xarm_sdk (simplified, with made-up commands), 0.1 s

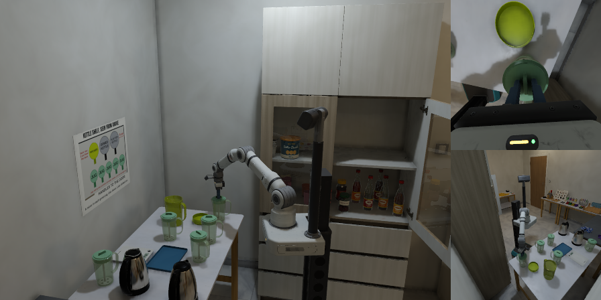R 432 -582 189, 0 0 -100, 9 -100 0, 23. Base. Camera 434 1971 1255, -2 -96 -27, -100 2 -1
arm.set_servo_cartesian([432.5, -582.1, 188.5, 179.8, 0.0, 5.1])
arm.set_gripper_position(177)
base.move(0.0, 0.0, 0.0)

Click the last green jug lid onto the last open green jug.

arm.set_servo_cartesian([432.3, -581.0, 185.3, 179.9, 0.2, 5.1])
arm.set_gripper_position(262)
base.move(-0.1, 0.0, 0.0)
